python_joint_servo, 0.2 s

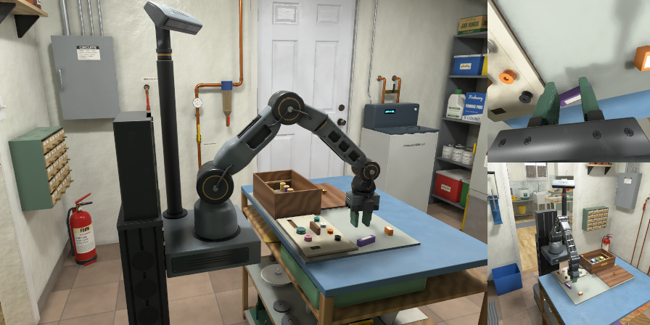R joints 9 38 95 0 48 90, 544 -73 68, -1 0 -100, 99 -14 -1, 30. Torso joints 470. Base. Camera -107 -965 561, 25 93 -26, 96 -26 -1
arm.servo_j([0.149, 0.658, 1.663, -0.002, 0.829, 1.567])
arm.gripper.move(0.030)
torso.move(0.470)
base.move(0.000, 0.000, 0.000)

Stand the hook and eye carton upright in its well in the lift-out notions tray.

arm.servo_j([0.139, 0.809, 1.402, 0.000, 0.929, 1.569])
